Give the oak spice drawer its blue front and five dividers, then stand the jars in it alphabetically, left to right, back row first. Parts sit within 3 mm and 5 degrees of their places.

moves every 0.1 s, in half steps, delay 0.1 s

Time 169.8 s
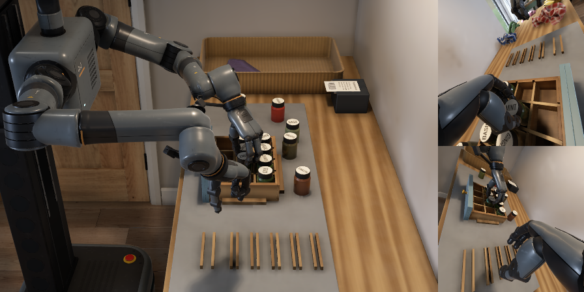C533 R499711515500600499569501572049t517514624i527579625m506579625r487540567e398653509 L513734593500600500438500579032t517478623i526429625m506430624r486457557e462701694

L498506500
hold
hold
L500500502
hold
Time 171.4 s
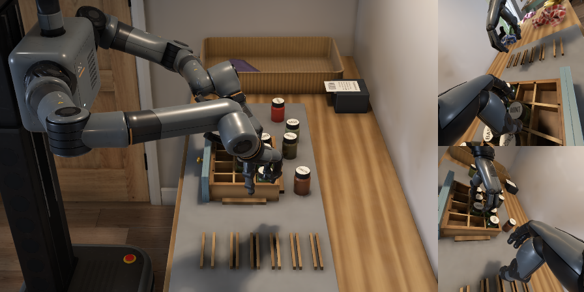C533 R521718541499600499569501573052t517512624i527580625m506581625r487540567e420661514 L513729594500600499438500579049t517486623i526421625m506421625r487459561e463700694

R564518576e567514540 L495464584
R564518576500500498500 L493478600
R562520576 L495484608r500500501
R562520574 L495486608
R560520569 L493486606
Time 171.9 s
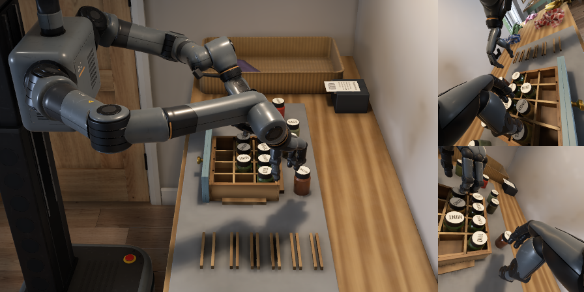C533 R539723562499600499569501573052t517512624i527580625m506581625r487540567e438666526 L512720617500600499438501578049t517486623i526421625m506420625r487460566e459699713

R555520563 L493484606
R538518545 L493484606502500500500e457478577
R522518524 L493484606e451478574
R509512507 L493484606e448478568
L493484604e444478563
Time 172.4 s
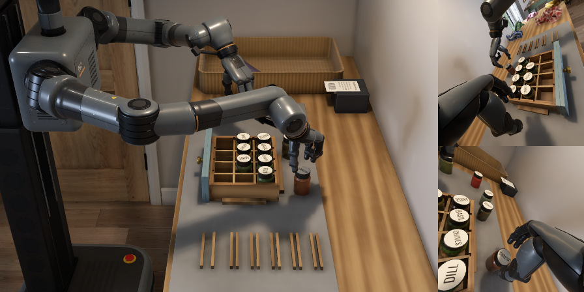C533 R552728577500600498569501573052t517512624i527580625m506581625r487540567e451671541 L510716646501600499438501578049t517486623i526421625m506420625r487460567e446696735

R500500498500500500500 L493484606
L493486606
L495486604
R498500500 L494488594
L496498568
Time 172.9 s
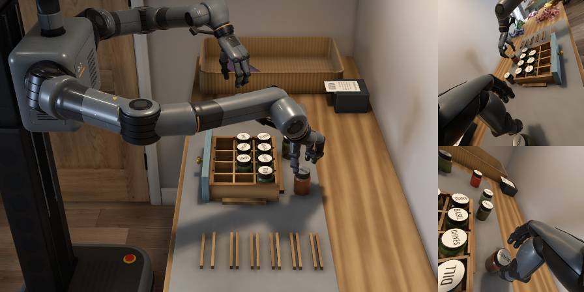C533 R552729577500600499569501573052t517512624i527580625m506581625r487540567e451672541 L508712674501600499438501578049t517486623i526421625m506420625r487460567e430690751

L498508542
L500508518
L500502504502500500500
L500500500
hold
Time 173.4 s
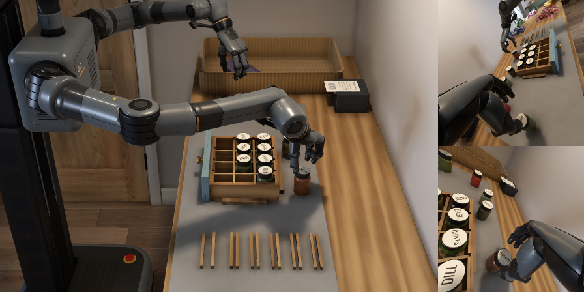C533 R552729577500600498569501573052t517512624i527580625m506581625r487540567e451672541 L507712685500600500438500578049t517486623i526421625m506420625r487460567e424688754

R500502500
R500514502e502502502
R500528502e502504504
R502532500
R500530500
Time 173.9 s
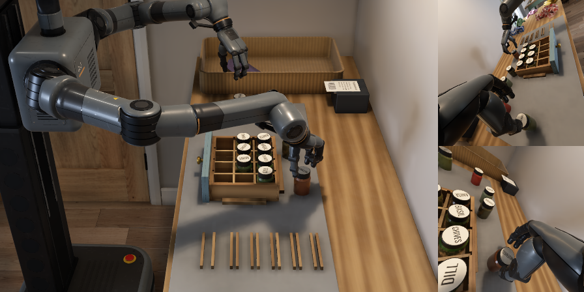C533 R552733577500600499569501573052t517512624i527580625m506581625r487540567e451672541 L508712685500600500438500578049t517486623i526421625m506420625r487460567e424688754

R498518502
R500504500
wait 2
Rt500503500i500497500m500497500
R500500500t500505500i500495500m500495500
Rt500505500i500495500m500495500
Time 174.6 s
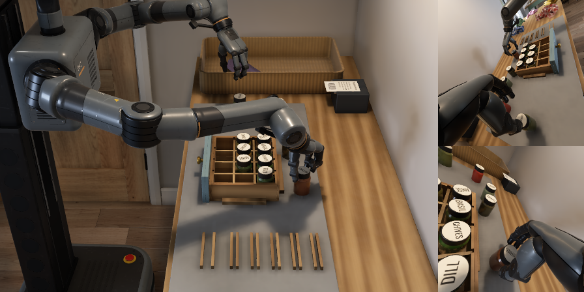C533 R552736577500600498569501573049t517514624i526579625m506579625r487540567e452674542 L507712685500600500438500578049t517486623i526421625m506420625r487460567e424687754

Rt500505500i499494500m500495500
Rt500504500i499494500m500495500
Rt500504500i499493500m500495500
Rt500504500i500499500m500495500
Rt500499500m500494500
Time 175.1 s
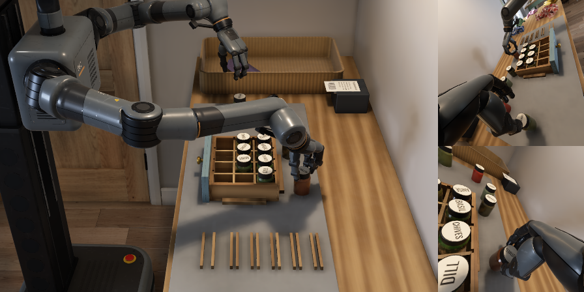C533 R552736577500600499569501573036t517519624i526571625m506572625r487540567e452674542 L507712685500600500438500578049t517486623i526421625m506420625r487460567e424687754

Rt501508498i499493498m500496498
Rt502523494i499485496m500491496r500500497
R500498500t503531491i499483496m500488495
R500480500r500500497
R498456502i499483496m500487496r500500497
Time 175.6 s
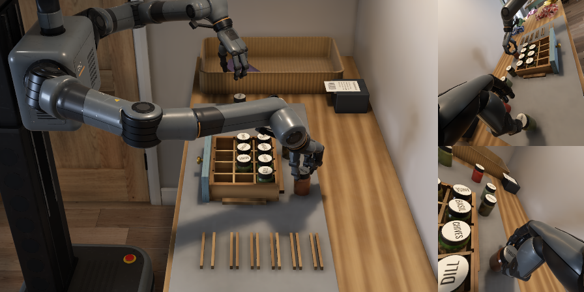C533 R552736577500600498569501573033t516521623i526570625m506569624r487540564e452674542 L508712685500600500438500578049t517486623i526421625m506420625r487460567e424687754

R492426501t504531490i499482495m500486495r500500497
R482408500t504534489i498481494m500485494r500500497
R458408500500502500500t505537487i498479493m500483493r500500497e466450455
R430424500t505539486i498478493m500482493e445448437
R408448498500504500500t505539485r500501498e432456430
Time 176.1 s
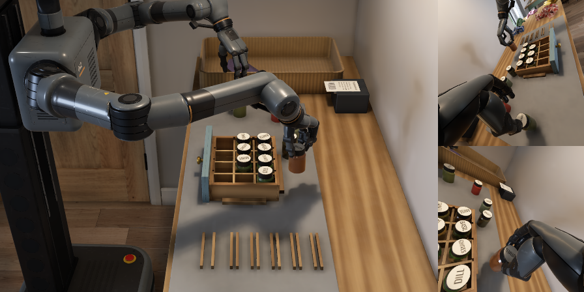C533 R546715577500600498569501572032t516521623i526570625m506569624r487540559e447665535 L508712685500600500438500578049t517486623i526421625m506420625r487460567e424688754

R396466497502506500500r500501498e420462431
R394480499502504502500t506539485
R398492499500504502500
R416518499500504502500r500501499
R438542499
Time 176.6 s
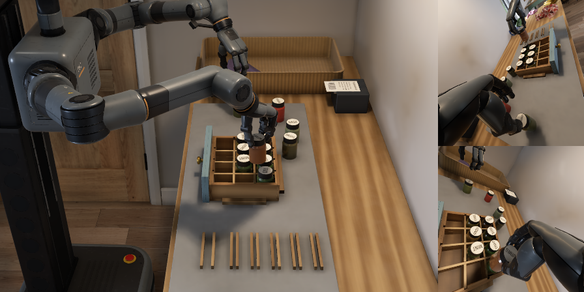C533 R518709577501600498573500569032t516521623i526570625m506569624r487541557e426655518 L507712685500600500438500578049t517486623i526421625m506420625r487460567e424688754

R466548499
R488542499
R498524500
hold
hold
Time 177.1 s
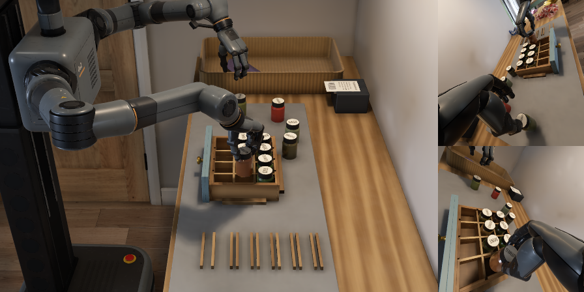C533 R512719577500600499573501568032t516521623i526570625m506569624r487542556e419657515 L508712685500600500438500578049t517486623i526421625m506420625r487460567e424688754

R500498500500502500500
hold
hold
hold
R500512500502500500500
R500526500
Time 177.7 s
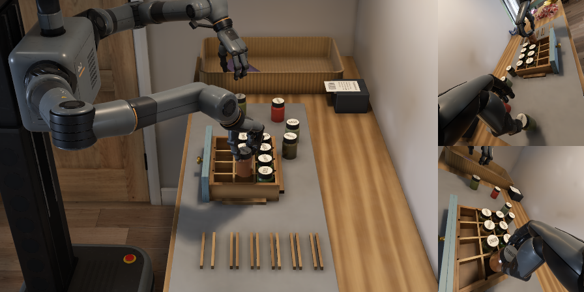C533 R512719577500600499574501568032t516521623i526570625m506569624r487542556e420657515 L507712685500600500438500578049t517486623i526421625m506420625r487460567e424688754

R500536500
R500542500
R500546500
R500546500e508508503
R500536500502500500500e508508503
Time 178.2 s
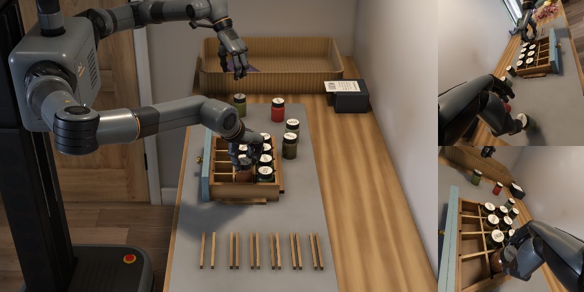C533 R512729577499600500574501568032t516521623i526570625m506569624r487542556e421661515 L507712685500600500438500578049t517486623i526421625m506420625r487460567e424688754

R500522500e502506500
R498512500
R500506502
R500502502
Rt507539485r500501500
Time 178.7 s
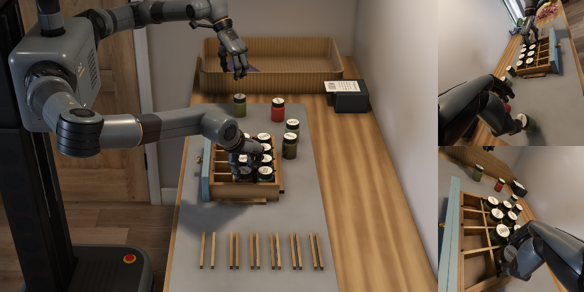C533 R512735577500600500574500568032t516521623i526570625m506569624r487542556e422662515 L507712685500600500438500578049t517486623i526421625m506420625r487460567e424688754

hold
hold
Rt503521495i499488497m500491497 L510508505500502500500t500502500i500498499m500498499
R500500500t499500500i500499500m500499500r500499500 L521520508
R500498500t499499500i500501500m500501500 L529534511i500498500m500499500
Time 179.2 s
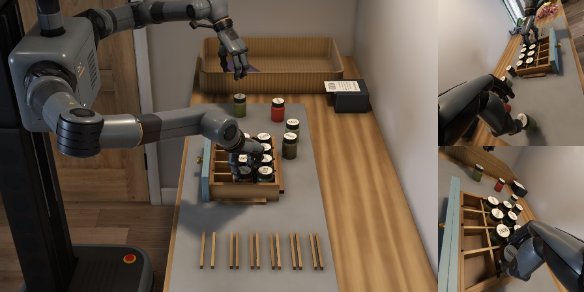C533 R512735577499600500574500568032t516521623i526570625m506569624r486543556e422662515 L508713685500600500438500579049t517486623i527421625m506420625r487460567e424688754

Rt500499500i500502500m500502500 L529548511500502500500
R500494500t500499500i500502500m500502500 L519554508
R500486500t500498500i500502500m500502500 L510550505
R498474500t501494500i501507500m500508500r500499504 L504540502500500500500
R498462496t501495500m500507500r500498506 L500530500
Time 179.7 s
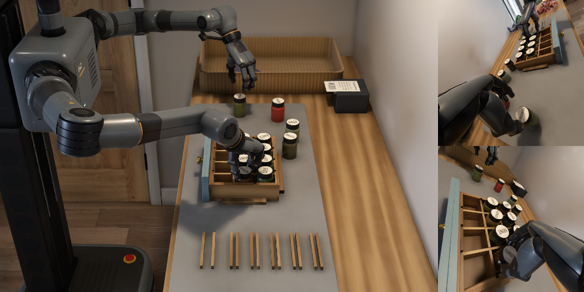C533 R512734577499600500574500568039t516518624i526573625m506572625r487542556e422661515 L514725688500600500439500580052t517487623i527419625m506419625r487460567e426693752

R494452477t501497500r500498506 L500516500
R488448453r500500506
R484456426498500500500t500501500i500500499r500500504 L498500500
R482468410
R480476404r500500501
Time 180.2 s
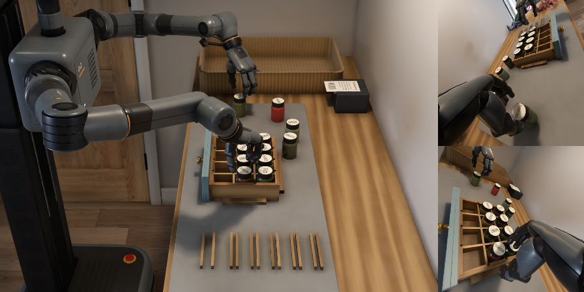C533 R510722567500600500574500568050t517514624i526579625m506579625r487540565e414657512 L514729688500600500439500580052t517487623i527419625m506419625r487460567e425695752

R478478404r500500501
R480478404
R480478404498500500500
R480476404
R478476404
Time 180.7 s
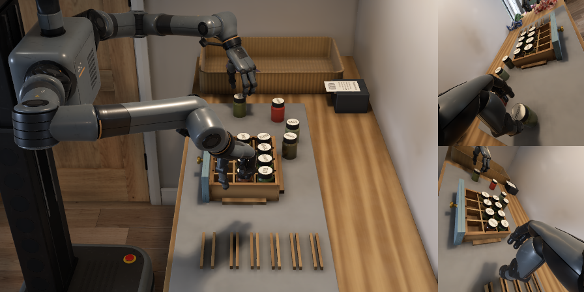C533 R504715540500600499574500568049t517514624i526579624m506579625r487540567e401653510 L514729688500600500439500580052t517487623i527419625m506419625r487460567e425695752

R480478406
R483482414
R487494439
R493506465498500500500
R497506486
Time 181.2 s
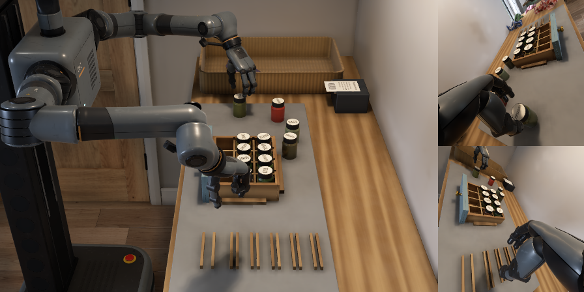C533 R499710517500600500574500568049t517514624i526579624m506579625r487540567e396651510 L514729688500600500439500580052t517487623i527419625m506419625r487460567e425695752

R498502496
hold
hold
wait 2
L498514500
L496530498
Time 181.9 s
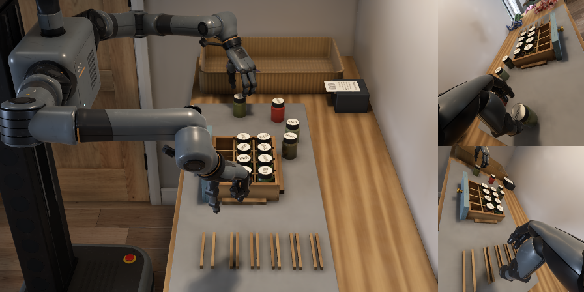C533 R498711515500600499573501568049t517514624i526579624m506579625r487540567e396651510 L514729688500600500439500580052t517487623i527419625m506419625r487460567e425695752

L498534498
L500528500
L500518502
hold
hold
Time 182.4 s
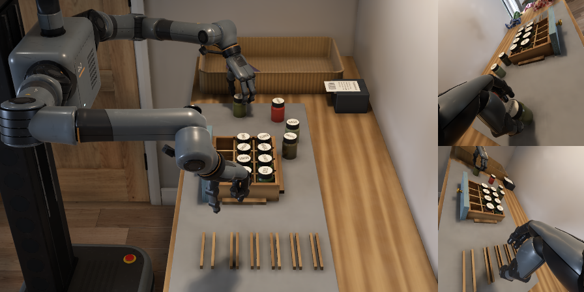C533 R498711515500600499573501568049t517514624i526579624m506579625r487540567e396651510 L514736688500600500440500580052t517487623i527419625m506419625r487460567e424698751

hold
Lt500494500i500505500m500505500
hold
Li500505500m500505500
Lt500496500i500505500m500505500
Lt500497500i500505500m500505500
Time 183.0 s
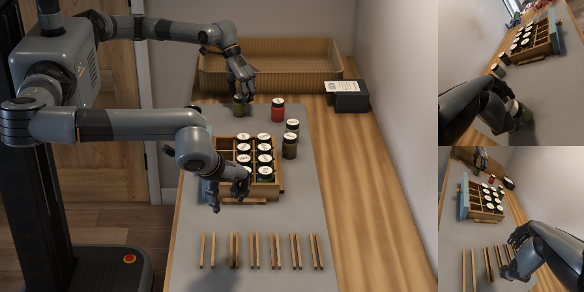C533 R498711515500600499573501568049t517514624i526579624m506579625r487540567e396651510 L514737688500600500439500580041t517482623i526424625m506425625r487460567e424698751

Lt500497500i500505500m500505500
Lt500501500i500505500m500505500
Lt501494499i500503499m500503499
Lt502477495i499509498m500509497r500500497
Lt504463488i499515496m500515494
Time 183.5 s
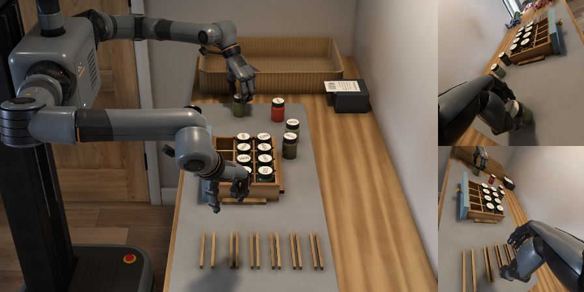C533 R498711515500600499574501568049t517514624i526579624m506579625r487540567e396651510 L514737687500600500439500580035t517481623i526429625m506430625r487460567e424698751

L498492496t504461486i499519495m500517493r500500497
L497476490t504461485i498521494m500520492r500500497
L493466469500502500500r500500497
L485468438t505462485r500500497
L481470416500504500500r500500497
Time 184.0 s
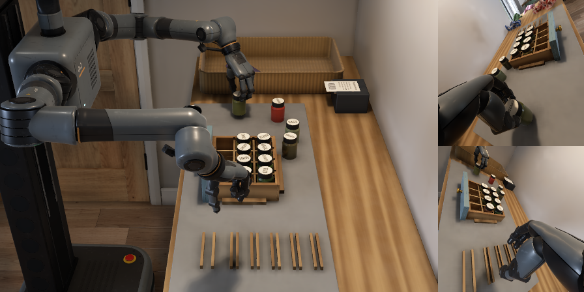C533 R498711516500600499573501568049t517514624i526579624m506579625r487540567e396651510 L513732683500600500440500580032t515477623i526429625m506430625r487460561e425697751

L480470408
L480472406500504500500t506462485r500499498
L478472406
L478472406498504498500
L478472406498504498500r500499499
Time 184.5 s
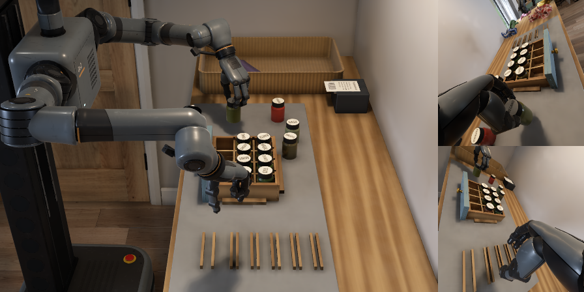C533 R498711515500600499574501568049t517514624i526579624m506579625r487540567e396651510 L507724657500600500443499582032t516477623i526429625m506430625r487459558e436699743

L478472406500504500500
L478470406500504500500
L480474408500504500500
L482480412498504500500
L484494432
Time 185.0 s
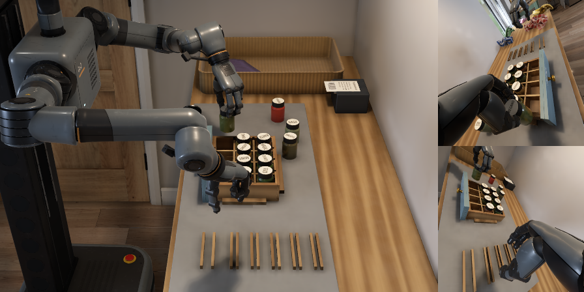C533 R498711515500600499574501568049t517514624i526579624m506579625r487540567e396651510 L501717631500600501446499584032t516477623i526429625m506430625r487458557e450700728

L491514463
L497520486
hold
hold
hold
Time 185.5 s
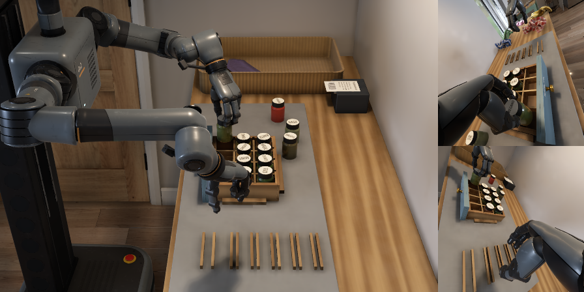C533 R498711515500600499573501568049t517514624i526579624m506579625r487540567e396651510 L500719623500600500446500584032t516477623i526429625m506430625r487458557e454701721

hold
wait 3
L498510500
L498522500500500502500
L500532500
L500540500
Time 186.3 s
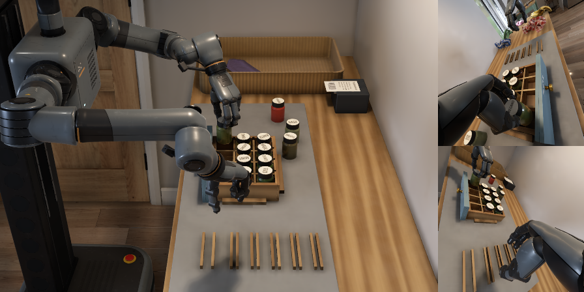C533 R498711515500600499573501568049t517514624i526579624m506579625r487540567e396651510 L500722623499600500446500584032t516477623i526429625m506430625r487458557e453702722

L500546500
L500546500
L500536500
L500522500
L498512500
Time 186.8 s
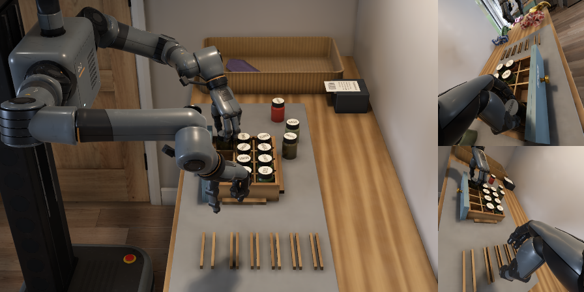C533 R498711515500600499573501568049t517514624i526579624m506579625r487540567e396651510 L500733623499600500446500584032t516477623i526429625m506430625r487458557e450707722

L498506500
hold
L500500500
Lt507462485r500499499
hold
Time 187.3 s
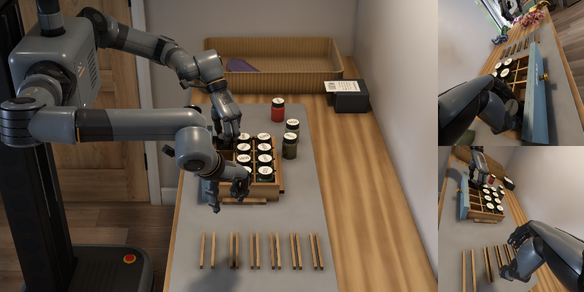C533 R498711515500600499573501568049t517514624i526579624m506579625r487540567e396651510 L500735623499600500447500585032t516477623i526429625m506430625r487458557e449708722

Lt505470491i499516496m500515495
Lt500489498i500506499m500505499r500501500
L500498500t499500500i500499500m500499500r500501501
Lt499501500i500499500m500499500
L500498500t499501500i500498500m500498500
